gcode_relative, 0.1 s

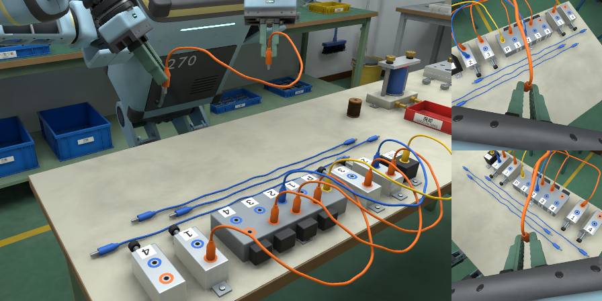R 468 -289 1049, 38 42 -82, 78 -63 4, 12. L 450 -21 1048, 44 -34 -83, -65 -76 -4, 12. Base. Camera 1118 -602 1274, -72 51 -47, 57 82 1

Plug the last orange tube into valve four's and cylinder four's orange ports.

T1 G91 G1 X2.2 Y-1.3 Z4.1 A2.2 B-0.8 C-0.9 S0.5
T2 G91 G1 X1.8 Y-7.1 Z4.2 A-1.3 B-0.9 C0.6 S0.0
